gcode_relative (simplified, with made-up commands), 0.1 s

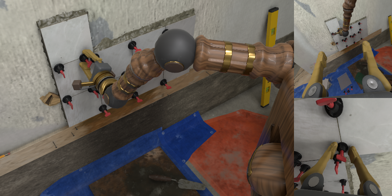R 672 -409 726, 70 -71 -1, -28 -28 92, 33. L 378 101 795, 40 -92 -7, -92 -39 -7, 100. Camera 303 345 1373, 15 -68 -72, -98 -20 0

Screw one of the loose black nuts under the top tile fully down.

T1 G91 G1 X0.4 Y0.1 Z0.8 A4.9 B-5.0 C-0.2 S32.6
